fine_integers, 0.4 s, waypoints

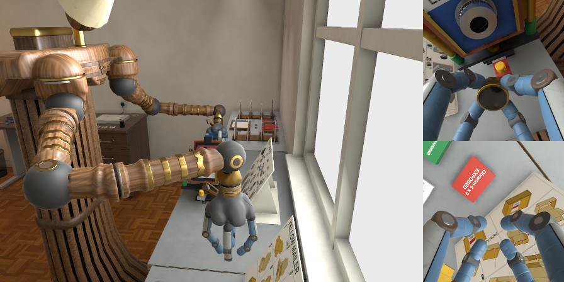R 657 -459 240, 0 0 -100, 100 -1 0, 36, tips 0 -28 179, 28 0 179, 0 28 179, -28 0 179. L 490 472 155, 1 -76 -65, -93 -25 28, 40, tips 0 29 179, 30 0 179, 0 -31 179, -30 0 178. Base. Camera 724 -1199 835, -14 93 -34, 99 14 -2
65747,-45938,24023,22255,22115,0,3627,0,-2753,17939,2800,41,17903,-6,2834,17929,-2785,12,17884,49031,47203,15461,19576,-13174,6152,3986,0,2859,17891,2990,-36,17874,13,-3087,17914,-2973,-42,17833,0,0,0

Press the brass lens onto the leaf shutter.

65724,-45953,24025,22259,22120,8,3625,0,-2761,17939,2858,41,17904,-6,2824,17932,-2796,19,17881,47813,46505,18214,16934,-9285,6900,2510,0,65,16261,-837,-24,15373,11,816,15412,696,-21,15461,0,3,2
